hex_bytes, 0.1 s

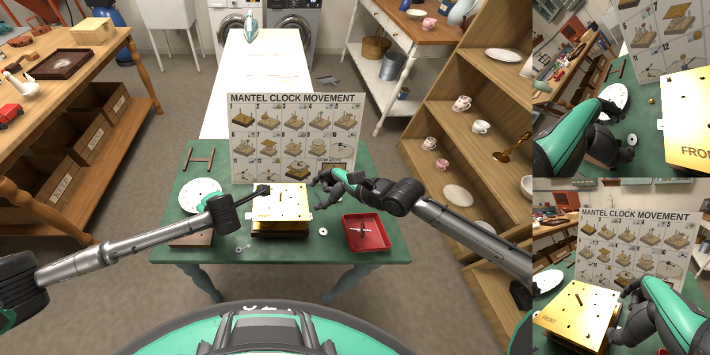R 136 505 340, -58 81 1, 0 -1 100, 39, tips 15 9 124, 15 84 125, 6 43 74, -10 41 66, -21 39 60. L -118 567 304, 4 100 2, 55 -1 -84, 53, tips 15 -15 125, 24 -82 126, 6 -83 125, -10 -41 66, -22 -39 60. Base. Head 0 52. Camera 1489, 0 78 62, 100 0 0

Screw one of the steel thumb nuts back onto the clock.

8008008008008008009768008008008008008008008008008008008008008008007F98088108017ED7E996680081E7FF80081E800800815800800800800800800800800800800800800
